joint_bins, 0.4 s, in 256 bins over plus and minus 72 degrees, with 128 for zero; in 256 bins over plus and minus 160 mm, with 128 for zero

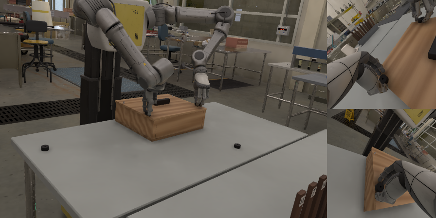R joints 87 42 -124 73 -27 68 41, 552 -161 126, -2 2 -100, -88 47 2, 34, tips 14 25 134, 26 76 136, 7 76 136, -11 44 71. L joints 84 60 -128 121 -1 -36 111, 550 163 127, 2 -3 -100, -88 47 -3, 35, tips 14 -25 134, 25 -76 136, 7 -76 136, -11 -44 71. Torso joints 797. Base. Camera 1503 -965 529, -70 65 -30, 66 75 10

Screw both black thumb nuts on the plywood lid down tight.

134 111 129 121 92 152 81 80 128 130 128 128 126 128 128 127 128 128 128 128 120 109 148 137 177 57 175 82 129 126 128 128 130 128 128 130 128 128 128 128 129 128 128 128
